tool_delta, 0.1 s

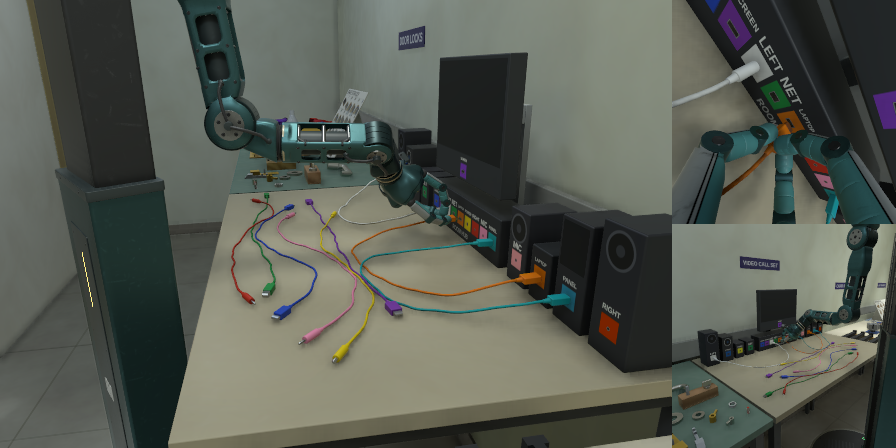R 223 302 1006, 80 59 13, 43 -41 -80, 7, tips 0 -16 152, -2 -1 144, -15 9 152. Base. Camera 1210, -1 30 95, 100 3 0

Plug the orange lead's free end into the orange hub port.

R504502506500500500493t500514492i500499500m519489489 B500500500
